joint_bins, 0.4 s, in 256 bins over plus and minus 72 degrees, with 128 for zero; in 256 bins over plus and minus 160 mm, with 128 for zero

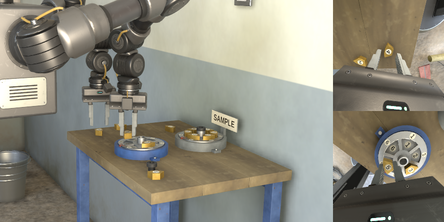R joints 112 -2 -122 113 -51 8 -34, 416 -25 65, 0 0 -100, 83 -55 0, 25. L joints 102 28 -116 125 -68 -2 75, 423 199 46, 0 0 -100, -95 31 0, 41. Torso joints 676. Base. Camera -367 -1484 500, 52 83 -22, 85 -53 3

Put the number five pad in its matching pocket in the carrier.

125 127 127 127 128 126 127 45 125 128 127 126 129 125 127 96 128 128 128 128
